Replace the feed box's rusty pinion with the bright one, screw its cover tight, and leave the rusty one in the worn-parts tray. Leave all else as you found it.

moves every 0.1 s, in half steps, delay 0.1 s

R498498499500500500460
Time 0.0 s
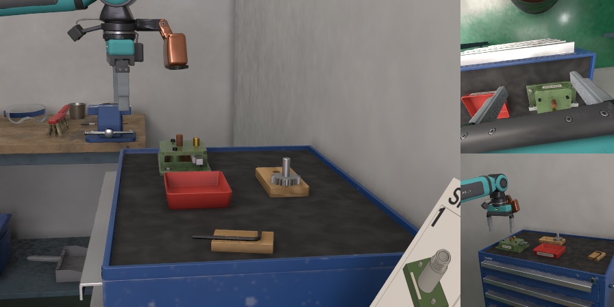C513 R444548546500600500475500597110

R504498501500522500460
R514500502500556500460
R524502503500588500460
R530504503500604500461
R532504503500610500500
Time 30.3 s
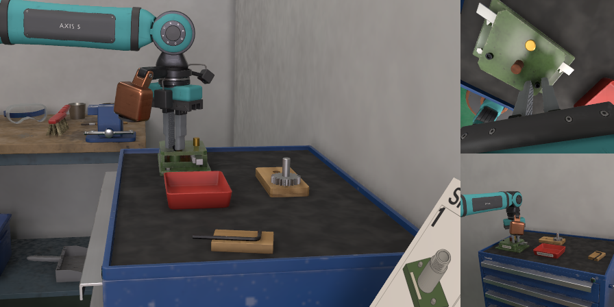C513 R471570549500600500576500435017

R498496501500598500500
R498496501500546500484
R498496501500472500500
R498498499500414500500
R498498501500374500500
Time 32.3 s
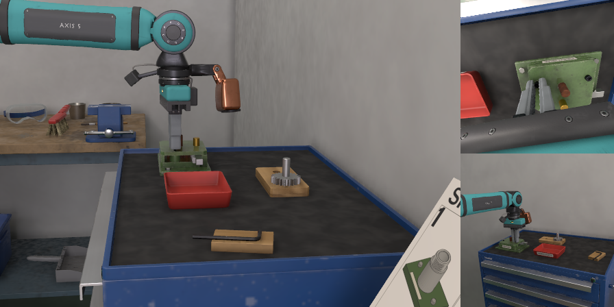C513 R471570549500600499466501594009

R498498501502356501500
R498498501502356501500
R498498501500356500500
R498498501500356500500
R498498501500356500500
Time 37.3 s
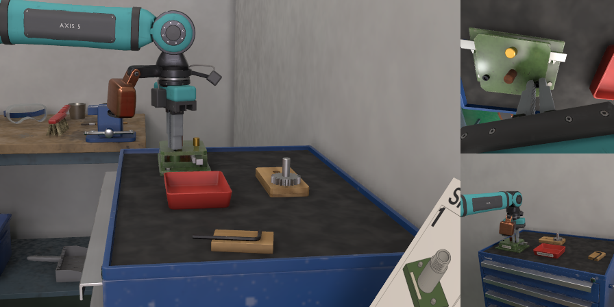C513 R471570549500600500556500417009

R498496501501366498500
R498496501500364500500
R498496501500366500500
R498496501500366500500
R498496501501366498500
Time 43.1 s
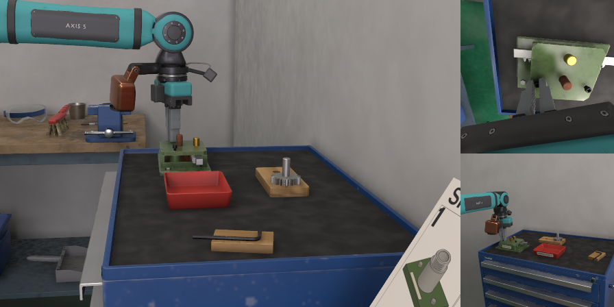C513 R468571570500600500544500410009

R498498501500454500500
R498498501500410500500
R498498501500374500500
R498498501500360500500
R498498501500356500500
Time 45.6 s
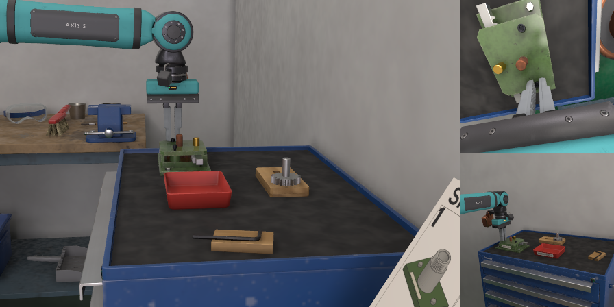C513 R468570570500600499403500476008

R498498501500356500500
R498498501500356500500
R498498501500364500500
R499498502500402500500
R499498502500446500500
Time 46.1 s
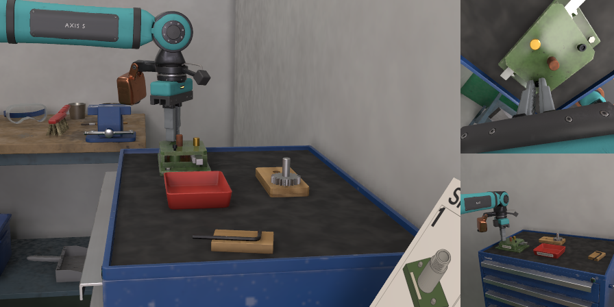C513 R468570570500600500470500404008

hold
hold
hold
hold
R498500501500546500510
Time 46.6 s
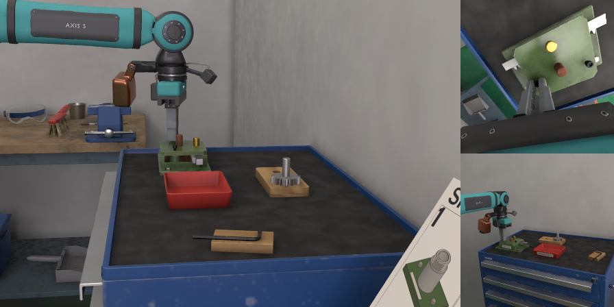C513 R468570570500600500494500400008

R498500501500592500508
R498500499500628500500
R498498499500640500500
R498498499501642498500
R498498499501644498500
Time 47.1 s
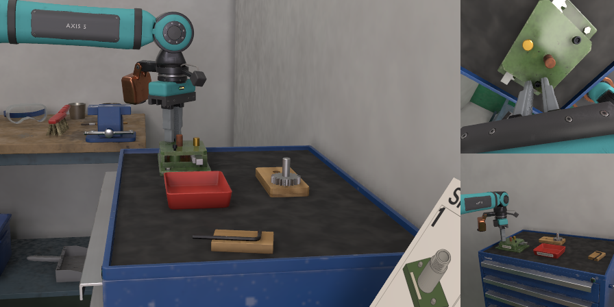C513 R468571570500600500439500421016

R498498499501644498500
R498498499500644500500
R498498499500644500500
R498498499500644500500
R498496499501644498500
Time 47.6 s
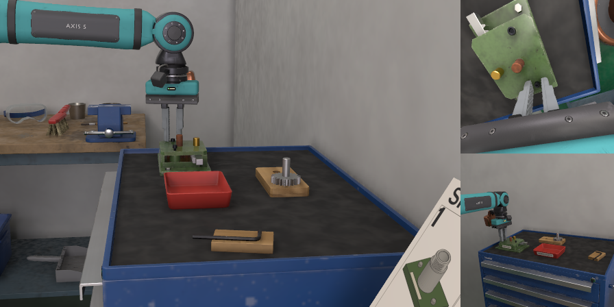C513 R468571570500600500401500512016

R498496499501644498500
R498496499501642498500
R496498499500642500500
R498498501500644500500
R498498501500644500500
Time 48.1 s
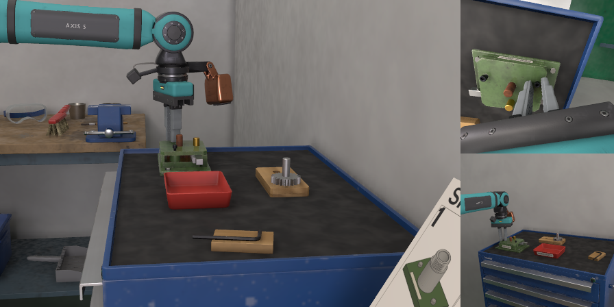C513 R468571570500600500459500591016

R498498501500644500500
R498498499500642500500
R498498499500642500500
R498498499500644500500
R498498499500644500500
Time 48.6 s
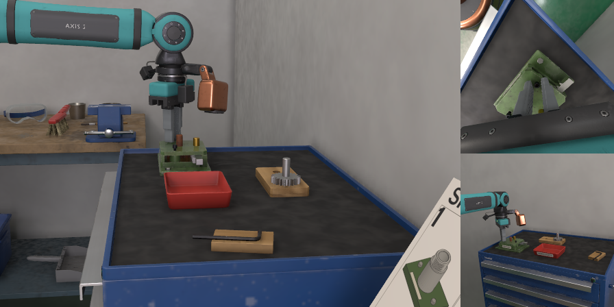C513 R468571570500600500557500582016

R498496499500644500500
R498496499499644502500
R498496501499644502500
R498498501499644502500
R498498499500642500500
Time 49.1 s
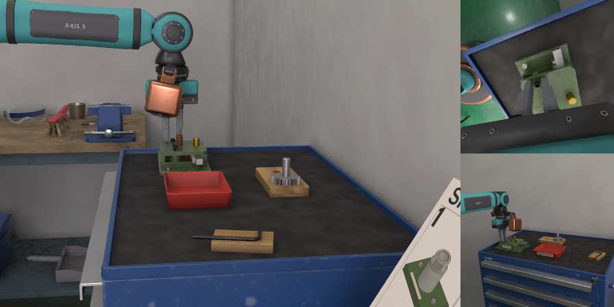C513 R468571570500600500600500493016

R498498499500642500500
R498498499500636500500
R498498499500598500500
R498498499500546500484
R498498499500472500500
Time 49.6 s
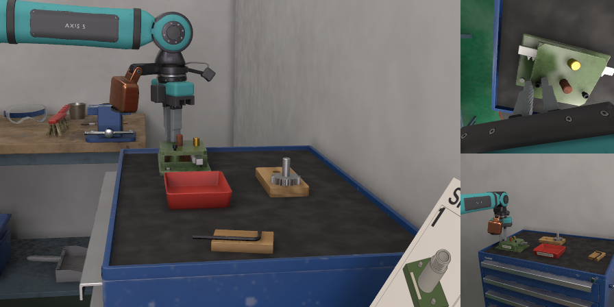C513 R468571570500600500551500414016

R498498499500414500500
R498498499500376500500
R498498499500362500500
R498498499500358500500
R498498499500356500500
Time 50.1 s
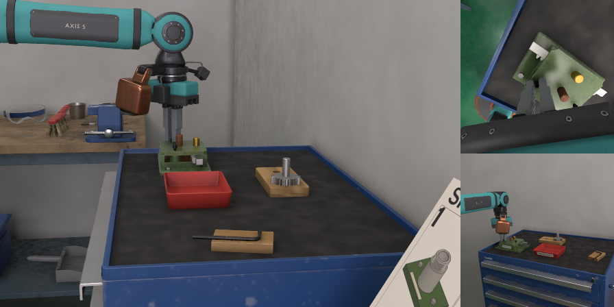C513 R468571570500600500587500450009

R498498499500356500500
R498498499500356500500
R498498499500356500500
R498498499501356498500
R498498499501356498500
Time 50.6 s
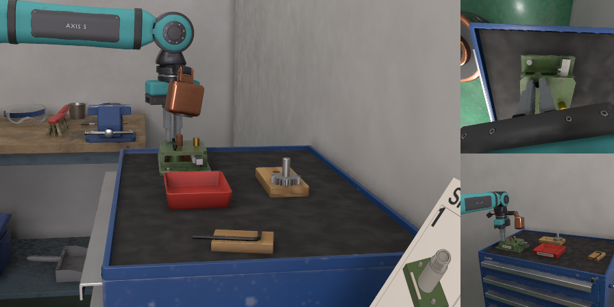C513 R468571570499600500587501549009

R498498499501358498500
R498498499501358498500
R498498499501358498500
R498498499501356498500
R498498501500356500500
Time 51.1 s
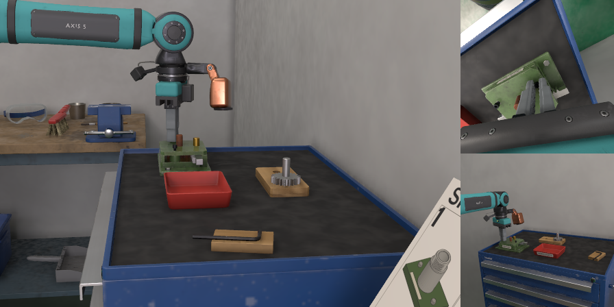C513 R468571570500600500503500600009

R498498501500356500500
R498498501500356500500
R498498501502356501500
R498498501502356501500
R498498501501358502500
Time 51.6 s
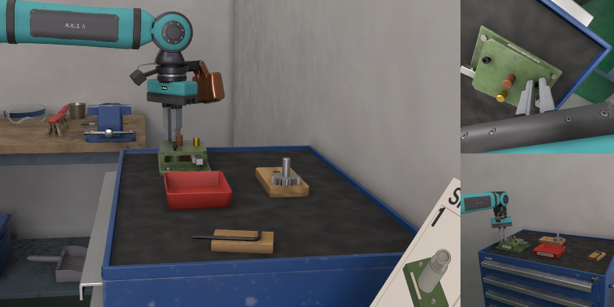C513 R468571570501600499416501554009

R498498501499358502500
R498498501499358502500
R498498501500356500500
R498498501500356500500
R498498501500356500500
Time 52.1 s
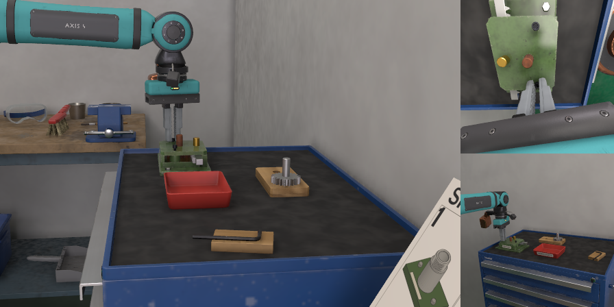C513 R468571570501600500410500456009

R498498501499356502500
R498498501499364502500
R498498501499402502500
hold
R498498501500482500500
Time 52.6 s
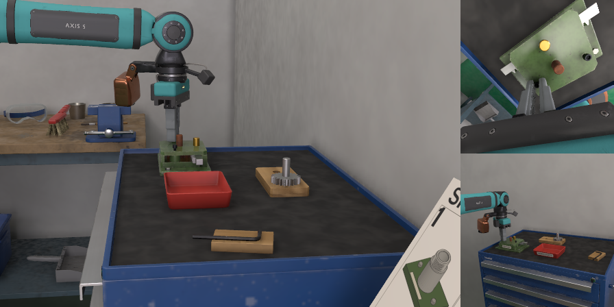C513 R468571570500600500485500401009

hold
hold
hold
R498498501500546500510
R498498501500592500507
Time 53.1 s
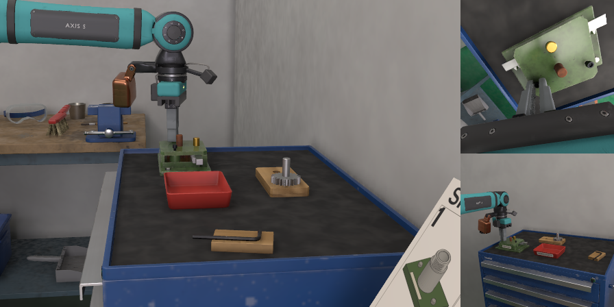C513 R468571570500600500493500400009

R498498501500628500500
R498498499500640500500
R498496499500642500500
R498496499500644500500
R498498499501644498500
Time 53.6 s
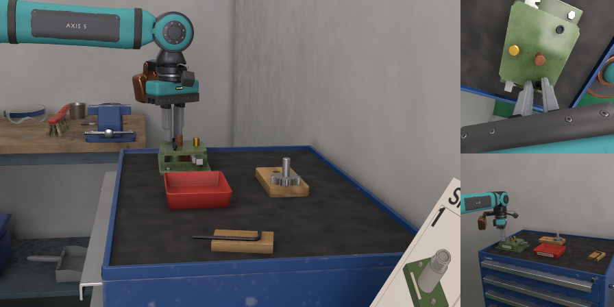C513 R468571570500600500418499443016

R498498499501644498500
R498498499501644498500
R498496499500644500500
R498498499500644500500
R498498499500644500500
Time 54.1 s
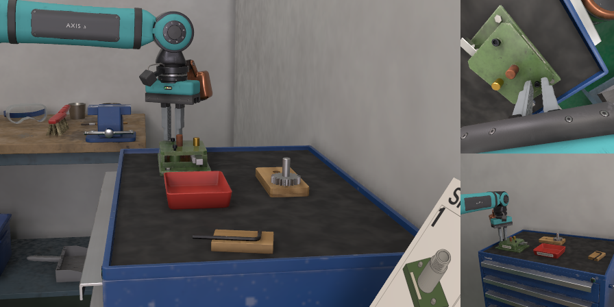C513 R468571570500600500409500542016

R498498499501644498500
R498498499501644498500
R496498499501642498500
R498498501500642500500
R498496501500642500500
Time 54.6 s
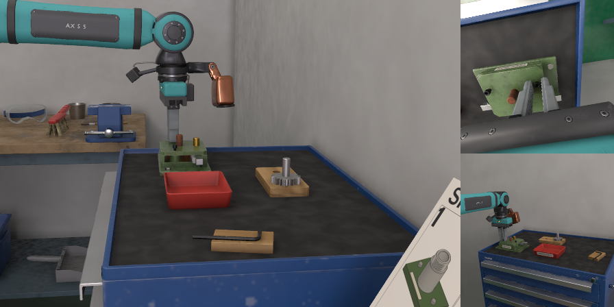C513 R468571570500600500489500599016

R498496501500644500500
R498498499498644499500
R498498499500644500500
R498498499500644500500
R498498499500644500500
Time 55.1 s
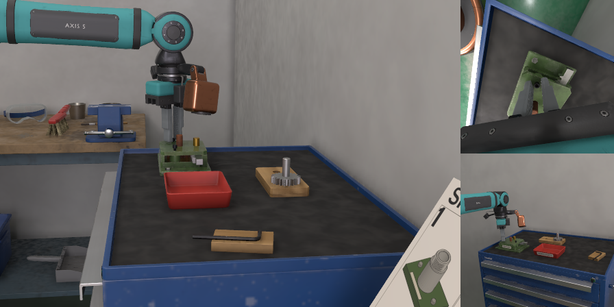C513 R468571570500600500579499561016

R498496499499644502500
R498498499499642502500
R498498499499642502500
R498498499500642500500
R498498501500644500500
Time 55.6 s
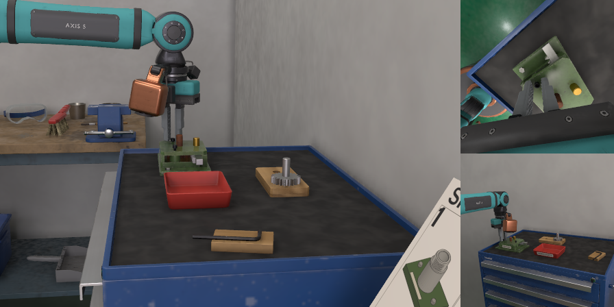C513 R468571570500600500593500464016

R498498501500636500500
R498498499500598500500
R498498499500546500484
R498496499500474500500
R498496499500414500500
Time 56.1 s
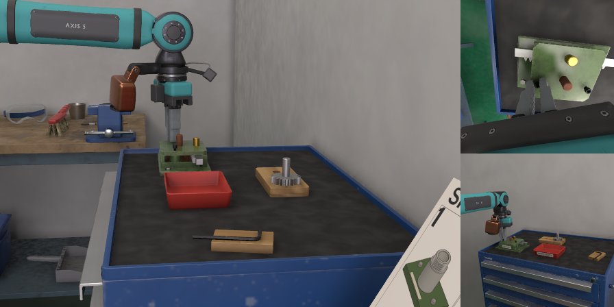C513 R468571570500600499546499411009

R498496501502376501500
R498496501500360500500
R498496501500356500500
R498496499500356500500
R498496499500356500500
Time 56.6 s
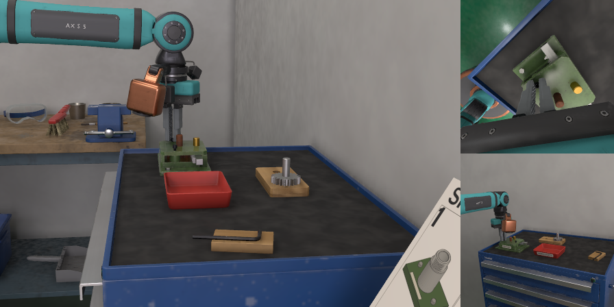C513 R468571570500600500598500479009

R498496499500356500500
R498496499501356498500
R498496499501358498500
R498496499501358498500
R498496501501358498500
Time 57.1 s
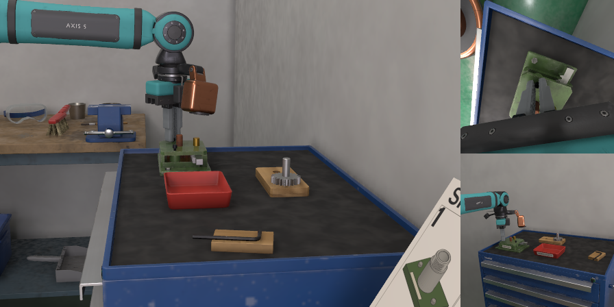C513 R468571570500600500568501573009

R499496502501356498500
R499496502502356501500
R499496502502356501500
R499496502502358501500
R499496502502358499500
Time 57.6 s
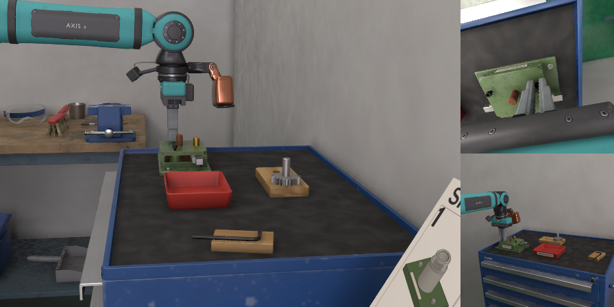C513 R468571570499600499473501596009

R499496502502356499500
R499496502502356499500
R498496501502356501500
R498496501502356501500
R498496501500356500500
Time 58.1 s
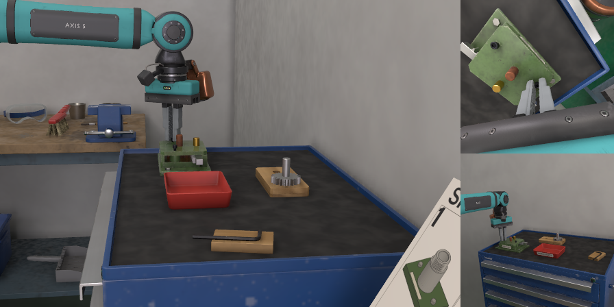C513 R468571570500600500404500526009

R498496501500356500500
R498496501500358500500
R498496501499358502500
R498496501499358502500
R498496501499356502500
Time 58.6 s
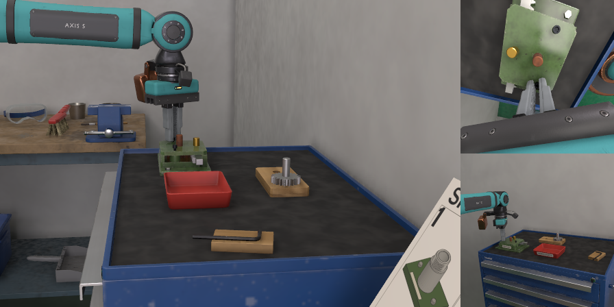C513 R468571570501600500427500431009

R498496501500364500500
R498496501500402500500
R498496501500446500500
hold
hold
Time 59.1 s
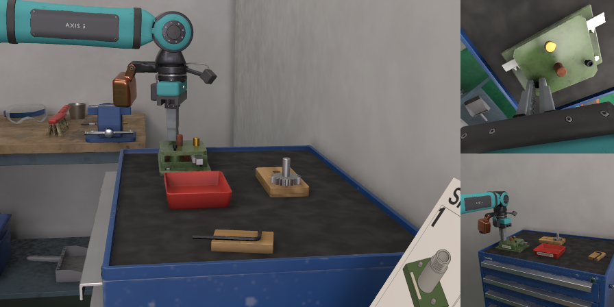C513 R468570570500600500493500400009

hold
hold
R498496501500546500510
R498496501500592500508
R498496501500630500500
R498498499500640500500
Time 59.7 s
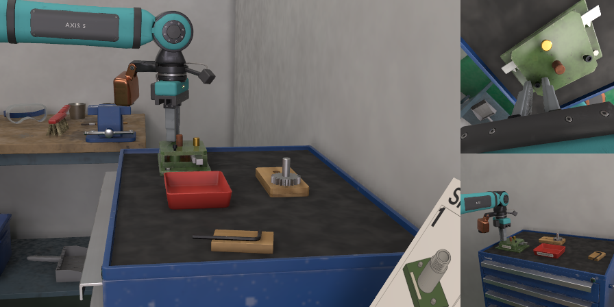C513 R468570570500600500474500403017

R498498499500642500500
R498498499500644500500
R498498499501644498500
R498498499501644498500
R498498499501644498500
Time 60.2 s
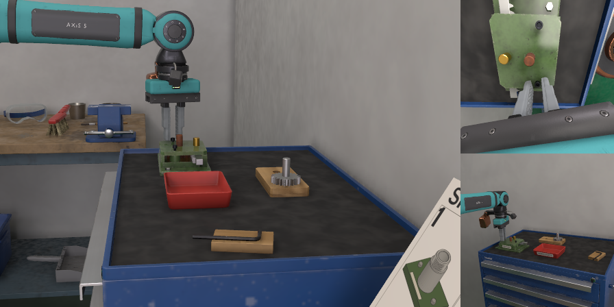C513 R468570570500600499404500471017

R498498499501644498500
R498498499500644500500
R496498499500644500500
R498498499500642500500
R498498499501642498500
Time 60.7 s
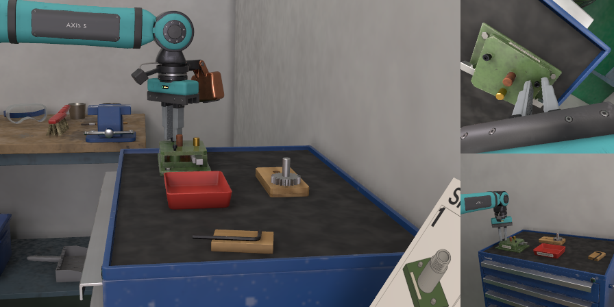C513 R468570570499600500426500568017

R498498499501644498500
R498498501501644498500
R498498501500644500500
R498498501500642500500
R498496499500642500500
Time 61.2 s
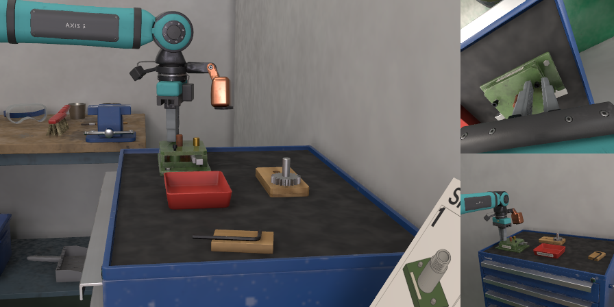C513 R468570570500600500520500598017

R498496499500644500500
R498496499500644500500
R498498499499644502500
R498498499499644502500
R498498499499644502500
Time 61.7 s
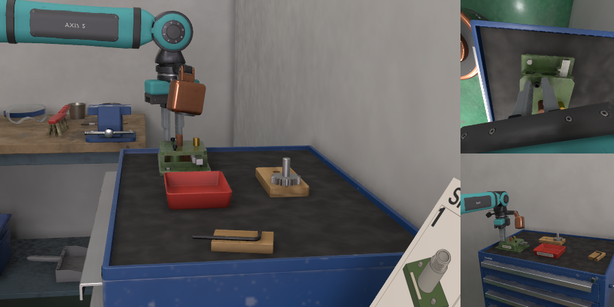C513 R468570570500600500594499534017

R498498499500644500500
R498498501500642500500
R498498501500642500500
R498498499500636500500
R498498499500598500500
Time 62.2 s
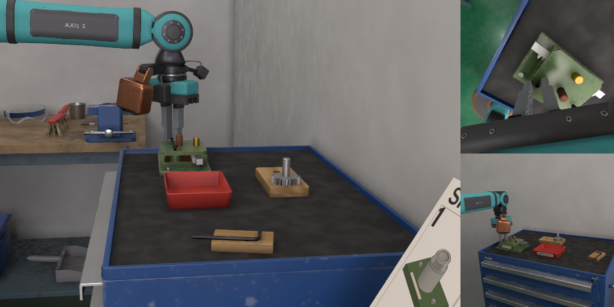C513 R468570570501600500578500437017

R498498499500546500484
R498496499500472500500
R498496499499414502500
R498496499499376502500
R498496499500362500500
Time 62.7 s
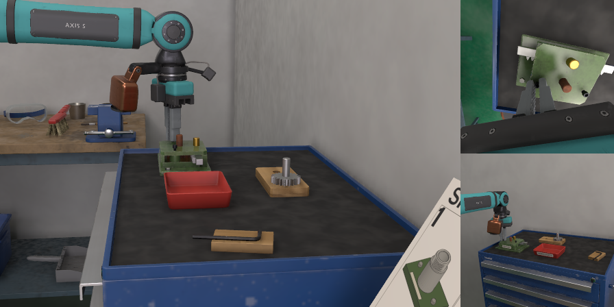C513 R468570570500600500561499421009

R498496499500358500500
R498496499500356500500
R498496499500356500500
R498496499501356498500
R498496499501356498500
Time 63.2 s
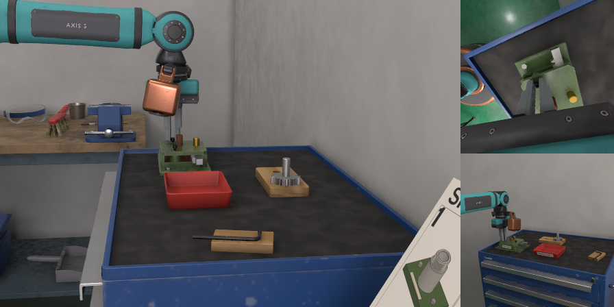C513 R468570570499600500600501509009

R498496499501356498500
R498496499500356500500
R498496499500356500500
R498496499501358498500
R498496499502358499500
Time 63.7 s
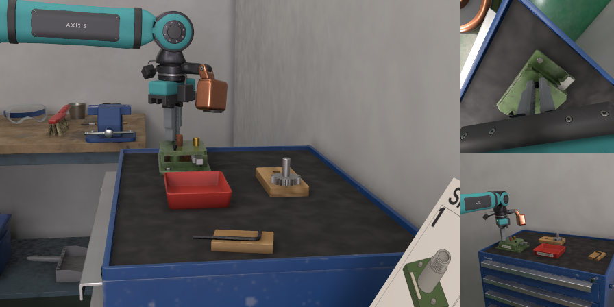C513 R468570570500600499543501590009

R498496501502358501500
R498496501500356500500
R498496501500356500500
R498496501502356501500
R498496501502356501500
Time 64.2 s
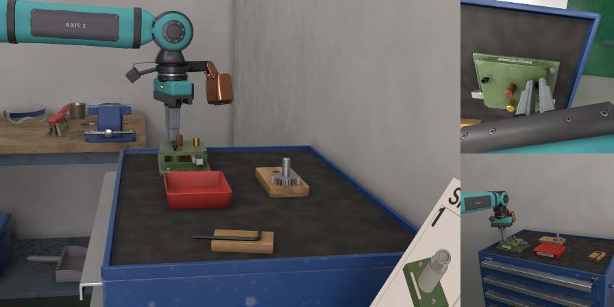C513 R468570570500600499445501584009

R498496501502356501500
R498496501500356500500
R498496501500358500500
R498496501500358500500
R498496501499358502500
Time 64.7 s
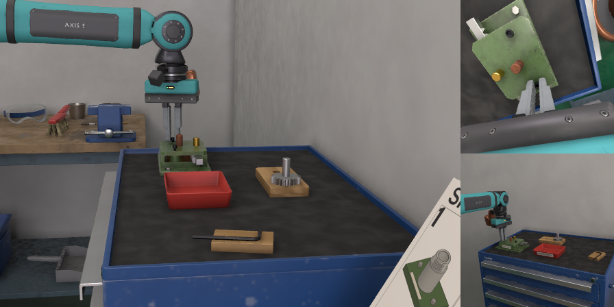C513 R468570570501600500400501496009

R498496501499356502500
R498496501499356502500
R498496501499356502500
R498496501499364502500
R498496501500402500500
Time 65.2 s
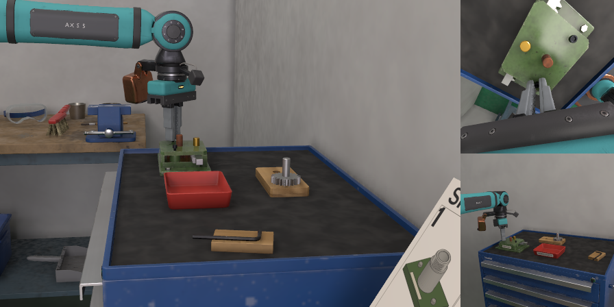C513 R468570570500600500452500412009

R498496501500446500500
hold
hold
hold
hold
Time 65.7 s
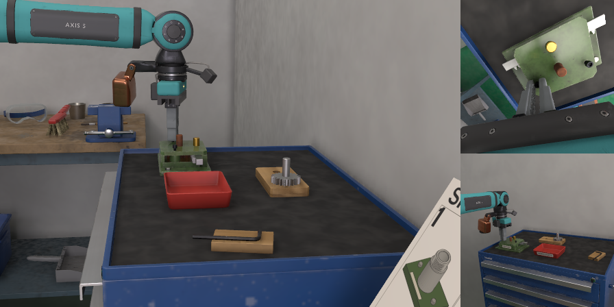C513 R468570570500600500493500400009

R498498501500546500510
R498498501500592500507
R498498499500630500500
R498498499500642500500
R498498499500644500500
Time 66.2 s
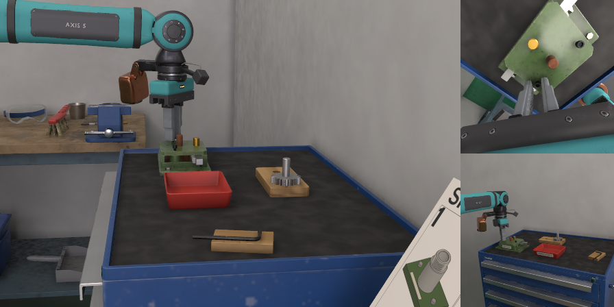C513 R468570570500600500447500415016

R498498499500644500500
R498498499501642498500
R498498499501642498500
R498498499501644498500
R498498499501644498500
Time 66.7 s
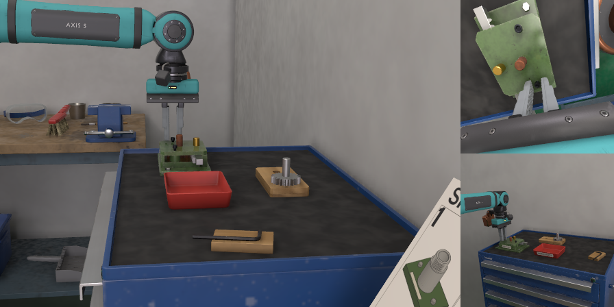C513 R468570570500600499400500502016

R498498499501644498500
R498498499501644498500
R496498499500644500500
R498498499500644500500
R498498501500642500500
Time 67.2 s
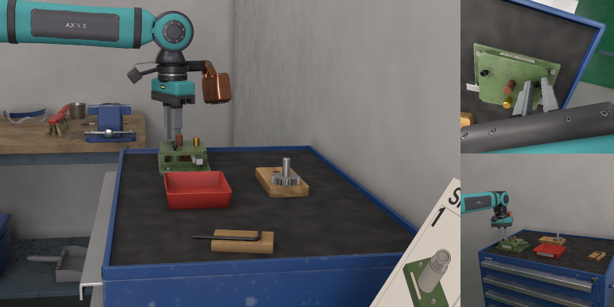C513 R468570570500600500450500587016

R498496501501642498500
R498496501501642498500
R498496499500644500500
R498498499500644500500
R498498499500644500500
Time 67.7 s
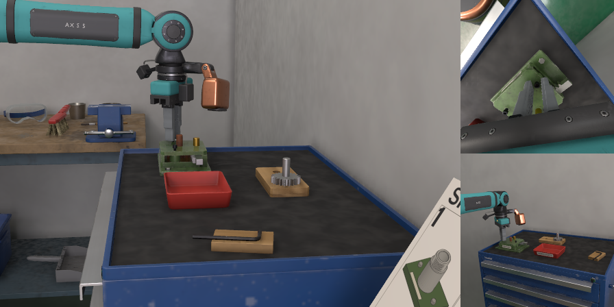C513 R468570570500600500548500587016

R498498499500644500500
R498498499500644500500
R498498499499644502500
R498498501499642502500
R498496501499642502500
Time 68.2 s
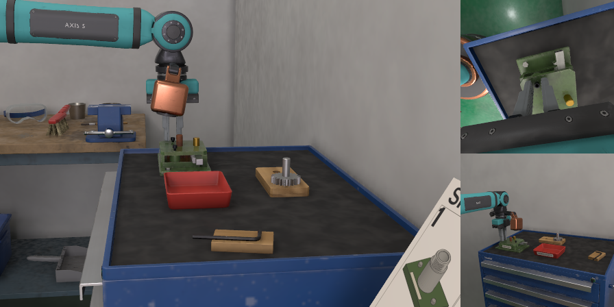C513 R468570570500600500600500503016

R498498499500644500500
R498498499500644500500
R498498499500636500500
R498498499500598500500
R498498499500546500484
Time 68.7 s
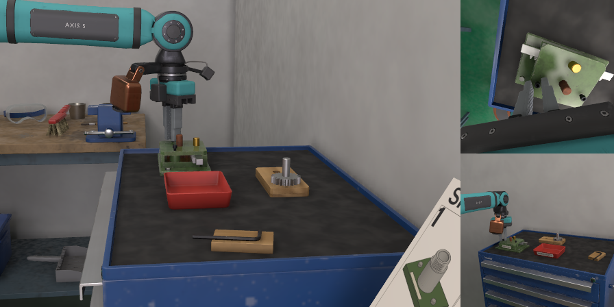C513 R468570570500600500556500417016

R498498499500474500500
R498496501502414501500
R498496501500376500500
R498496499500360500500
R498496499500356500500
